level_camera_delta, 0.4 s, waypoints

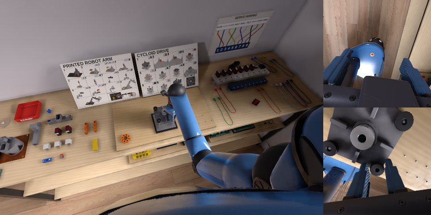R 66 774 444, 0 100 0, 62 0 78, 30. L -548 745 -140, -1 100 0, -18 0 98, 94. Base. Head -15 57. Camera 1758, 0 84 55, 100 0 0

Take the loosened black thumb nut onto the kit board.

R500500500500534500470 L500500500 B500500500
